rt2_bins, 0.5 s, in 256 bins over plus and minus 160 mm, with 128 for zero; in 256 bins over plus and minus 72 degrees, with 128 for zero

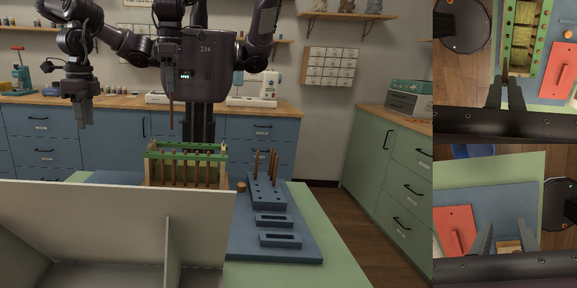R 460 -278 213, 0 0 -100, -100 0 0, 36. L 395 -50 311, -1 1 -100, 100 0 -1, 9. Base. Camera 1146 89 409, -94 0 -33, -2 100 5

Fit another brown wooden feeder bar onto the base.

0 128 128 128 128 128 128 171 128 121 126 128 128 128 255 128 128 128
